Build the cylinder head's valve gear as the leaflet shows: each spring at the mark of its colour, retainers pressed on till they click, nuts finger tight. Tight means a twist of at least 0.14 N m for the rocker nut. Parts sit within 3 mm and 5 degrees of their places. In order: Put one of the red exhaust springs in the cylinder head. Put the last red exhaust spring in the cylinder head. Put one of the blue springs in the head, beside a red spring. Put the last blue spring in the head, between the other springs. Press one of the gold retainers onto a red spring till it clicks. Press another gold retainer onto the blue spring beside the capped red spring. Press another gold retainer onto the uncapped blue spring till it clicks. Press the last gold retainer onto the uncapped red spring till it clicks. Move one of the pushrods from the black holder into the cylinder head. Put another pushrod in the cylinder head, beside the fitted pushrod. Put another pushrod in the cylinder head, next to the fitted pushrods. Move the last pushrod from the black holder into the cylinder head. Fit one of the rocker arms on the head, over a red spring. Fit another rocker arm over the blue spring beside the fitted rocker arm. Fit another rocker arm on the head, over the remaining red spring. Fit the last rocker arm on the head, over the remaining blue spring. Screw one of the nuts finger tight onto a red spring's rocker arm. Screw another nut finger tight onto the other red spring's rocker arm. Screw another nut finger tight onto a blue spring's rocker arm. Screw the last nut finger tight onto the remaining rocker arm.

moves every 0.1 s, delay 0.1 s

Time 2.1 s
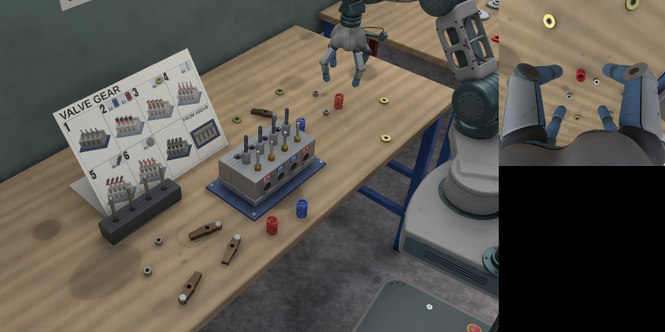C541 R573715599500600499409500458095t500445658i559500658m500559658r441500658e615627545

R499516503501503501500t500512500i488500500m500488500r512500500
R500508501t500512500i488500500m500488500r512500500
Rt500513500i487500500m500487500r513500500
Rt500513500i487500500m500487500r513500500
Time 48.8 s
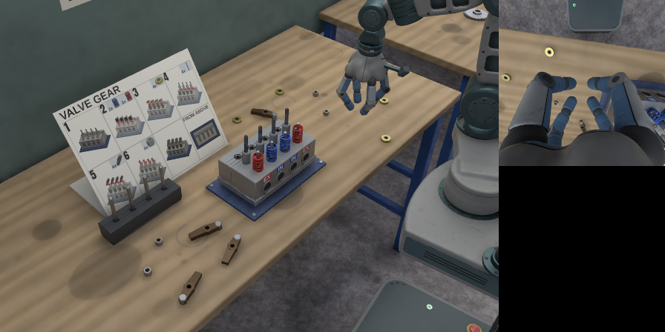C541 R579706545500600500401500485035t500473657i527500657m500527657r473500658e637612514

R540524521500505500500
R537524519500505500500
R529524515501504499500
R521523510501503499500
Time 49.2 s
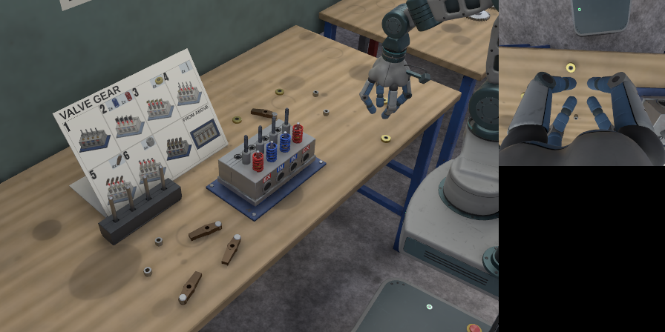C541 R596716554499600499400499493035t500473657i527500657m500527657r473500658e642612515

R512518506
R506512503500501500500
R502507500
hold
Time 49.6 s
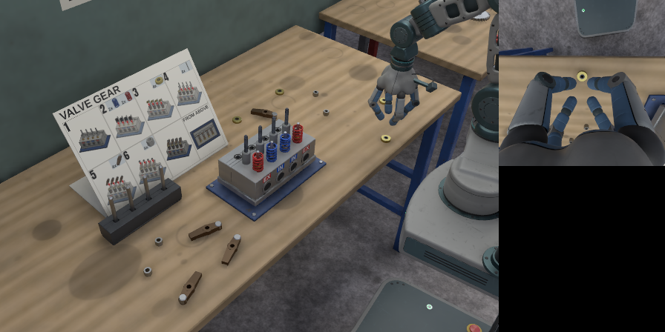C541 R603724558500600499400500496035t500473657i527500657m500527657r473500658e641613518

hold
hold
hold
R499507500
R499516500
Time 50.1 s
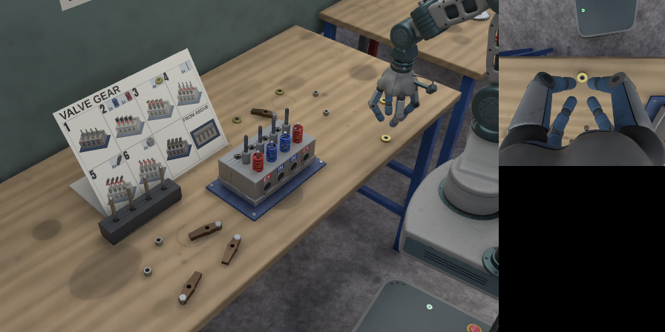C541 R603725557500600500400500496035t500473657i527500657m500527657r473500658e641613518

R499523500
R499527500
R500526500
R500521500
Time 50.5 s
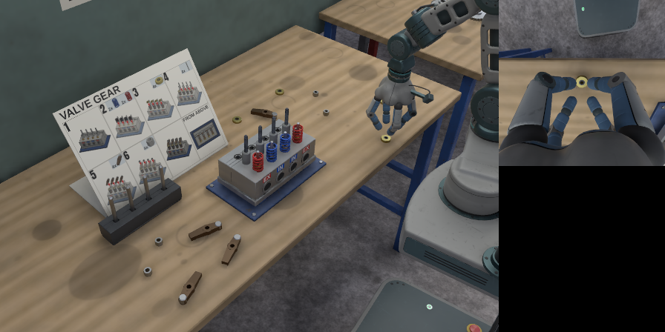C541 R602734557500600499400500496035t500473657i527500657m500527657r473500658e636615523

R500515500
R500510500
R500505500
hold
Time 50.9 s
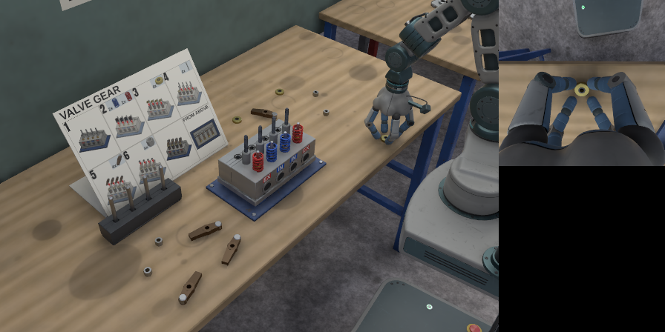C541 R602742558500600500400500496035t500473657i527500657m500527657r473500658e631618528

hold
Rt500504500i495500500m500495500r505500500
hold
Rt500504500i495500500r505500500
Rt500504500i495500500m500495500r505500500
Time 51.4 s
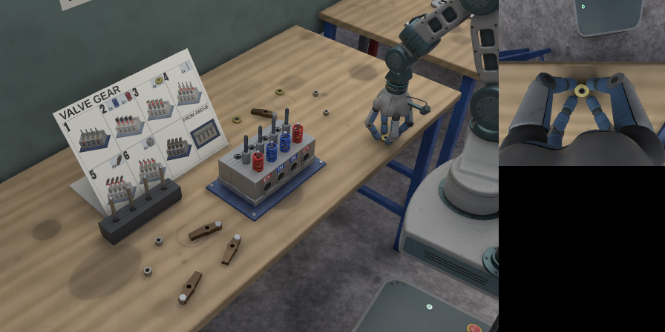C541 R602742557500600500400500496030t500476657i524500657m500524657r476500658e631618528

Rt500504500i495500500m500495500r505500500
Rt500504500i499500500m500495500r506500500
Rt500501500i498500499m500499500r502500499
Rt500504497i491500495m500492496r509500495
hold
Rt500504498i492500496r508500496
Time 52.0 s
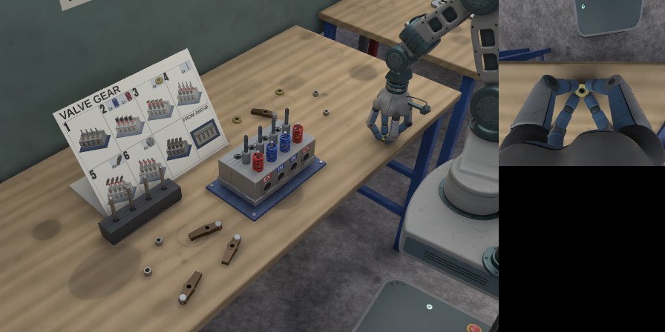C541 R602742558500600500400500496021t500480657i520500657m500520658r480500658e631618528

Ri495500499r506500498
Rt500502500i495500498m500497498r505500498
Rt500503499i493500497m500495498r506500497
Ri492500496m500494497r507500496
Rt500503499i491500496m500493497r508500496
R500500500t500504498i490500495m500492496r510500495
R500494500i489500494m500491495
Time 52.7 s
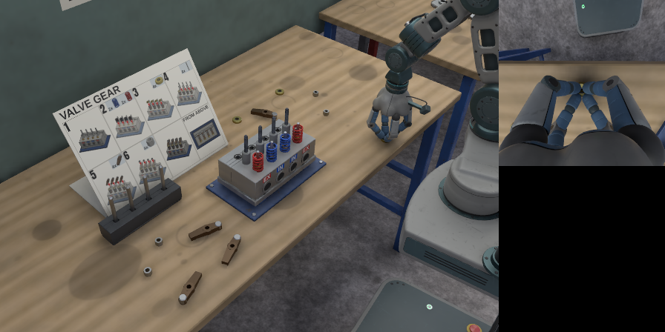C541 R602741557500600500400500496011t500484655i515500655m500514655r485500655e631617528

R499486499t500505497i488500494m500490495r512500494
R491478496t500506497i487500493m500488494r513500493
R481473492t500507496i485500492m500487493r514500492
R471470488r515500492
